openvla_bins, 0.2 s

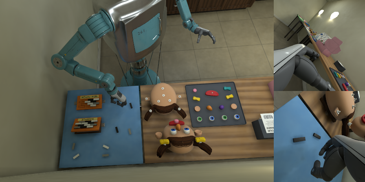R -130 91 1117, -32 63 70, 93 34 12, 9, tips 18 30 107, 18 64 107, 7 43 74. L 506 -362 1239, 0 93 -38, -100 1 4, 96, tips 15 12 123, 21 -106 124, 4 -106 125. Base. Camera 1114, -6 -38 -92

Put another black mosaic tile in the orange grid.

146 131 129 126 129 102 24 128 128 128 128 128 128 128 128 128 128 128 128 128 128 128 255 128 128 128 128 128 128 128 128 128 128 128 128
